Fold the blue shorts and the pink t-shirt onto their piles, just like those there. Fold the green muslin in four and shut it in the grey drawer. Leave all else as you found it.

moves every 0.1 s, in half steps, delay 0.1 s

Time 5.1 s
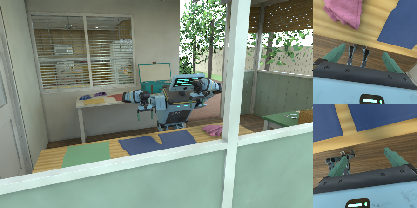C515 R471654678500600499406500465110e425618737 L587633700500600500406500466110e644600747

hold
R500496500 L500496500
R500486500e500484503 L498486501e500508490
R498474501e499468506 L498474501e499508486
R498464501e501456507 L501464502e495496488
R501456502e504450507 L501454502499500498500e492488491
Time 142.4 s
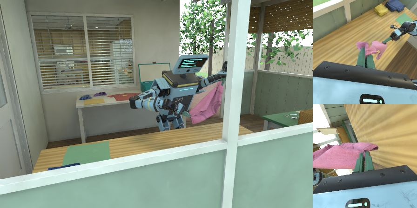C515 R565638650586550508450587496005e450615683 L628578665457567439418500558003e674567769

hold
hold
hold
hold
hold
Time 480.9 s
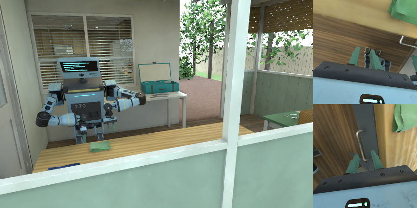C515 R344698647518583448527445421036e277634629 L397678671509599494405507468030e460614709

R498528501492500496500
R498522501493502498500
R497516500493500498500
R498508501
Re504496499
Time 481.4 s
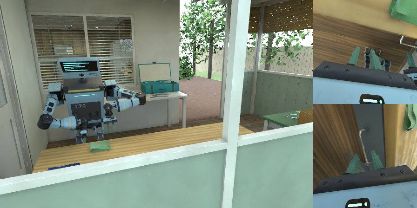C515 R343704648520579442526438426036e277638631 L397678671509599494405507468030e460614709

hold
hold
R503508495500500500497
R504516489500500500496
R503524485
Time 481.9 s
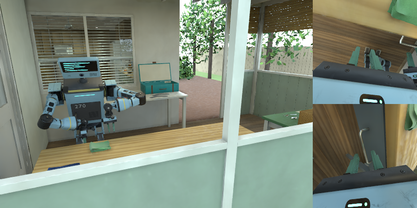C515 R344705647520579442526438426032e278638631 L397678671509599494405507468030e460614709

R506526482
R506526482
R507526484500500500497
R505520488
R504514492
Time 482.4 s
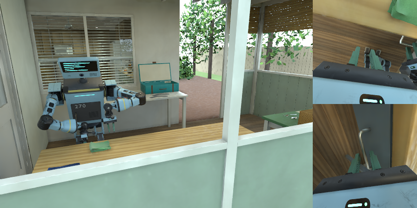C515 R345712642520579441526438426029e277640632 L397678671509599494405507468030e460614709

hold
hold
R500500500500500500490
R499500498
R499500498500500500491
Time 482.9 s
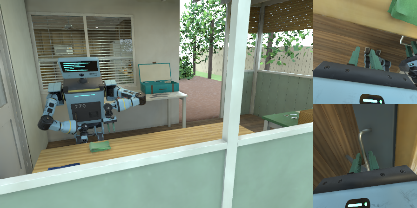C515 R345713641520579442526438426019e277640632 L397678671509599494405507468030e460614709

hold
hold
R500500503500500500495
R500500503502500499495
R500500503502502499495
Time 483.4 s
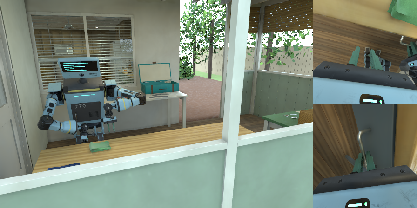C515 R345713641520578441526438426010e277640632 L397678671509599494405507468030e460614709

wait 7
R498500504
R498500507
R496500511503502500500
R496500514
R494500515e504500499
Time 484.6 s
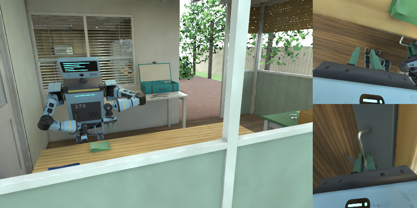C515 R345713642520579442526439425010e277641632 L397678671509599494405507468030e460614709

R494500518503502500500
R492500525506502501500
R490500532508502501500
R488500539508502501500
R484500544511502501500
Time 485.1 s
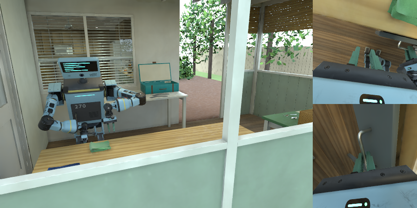C515 R343713648518581445527442423010e278642633 L397678671509599494405507468030e460614709

R484500550511502501500
R484500550511502501500e499510506
R484500550514500501500
R484500550515502503500
R482500554517502504500
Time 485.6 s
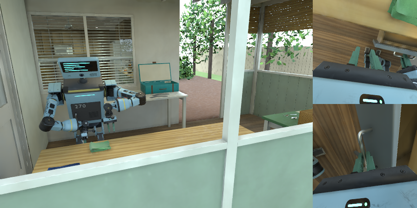C515 R338714661515587453529451418010e278645635 L397678671509599494405507468030e460614709

R482500556518502503500
R482500554517502502500
R485502548515502503500e498510507
R488502539513502503500e501508504
R490502532511502501500
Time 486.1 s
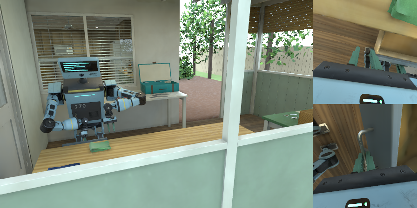C515 R334714675511593465531464412010e278649637 L397678671509599494405507468030e460614709

R494500518
hold
hold
R499502508504502499500
R496502517508502501500
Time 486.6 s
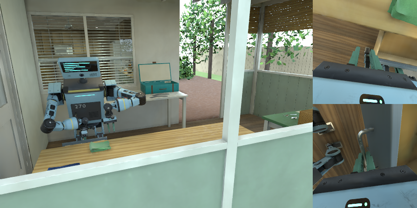C515 R333714678510595469531468411010e278650638 L397678671509599494405507468030e460614709

R492502525511502501500
R492500528511502501500
R490502532513502503500
R490502532513502503500
R490502532513502503500
